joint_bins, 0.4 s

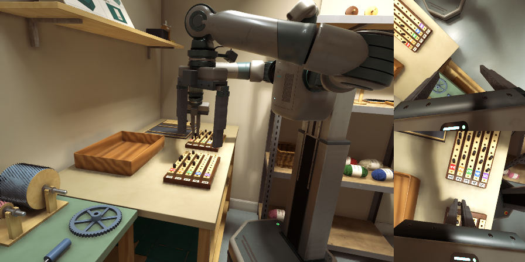R joints 89 26 -101 111 89 -94 15, 508 -129 903, -8 -24 -97, -95 33 0, 11. L joints 98 62 -85 92 -86 101 -119, 603 460 1065, 0 0 -100, -50 87 0, 128. Torso joints 712. Base. Camera 708 1022 1229, -17 -95 -26, -99 16 5

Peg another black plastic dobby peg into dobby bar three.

120 90 127 98 129 132 144 14 128 128 128 128 128 128 128 255 128 128 128 128
